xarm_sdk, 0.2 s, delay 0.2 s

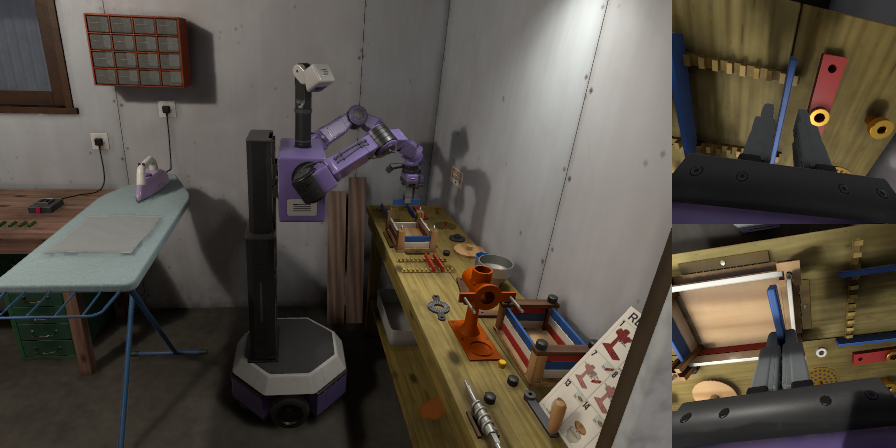R 498 94 149, 0 0 -100, -6 100 0, 6. L 583 329 68, 0 0 -100, 100 0 0, 24. Base. Camera 10 -1675 760, 10 92 -38, 100 -9 4
right.set_servo_cartesian([498.2, 94.4, 149.5, -180.0, -0.2, -176.8])
right.set_gripper_position(57)
left.set_servo_cartesian([582.7, 329.1, 68.4, 180.0, 0.1, 90.3])
left.set_gripper_position(220)
base.move(0.0, 0.0, 0.0)

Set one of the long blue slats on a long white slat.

right.set_servo_cartesian([502.2, 108.2, 149.4, -180.0, -0.2, -180.0])
right.set_gripper_position(3)
left.set_servo_cartesian([582.2, 328.4, 68.3, 179.9, 0.1, 90.4])
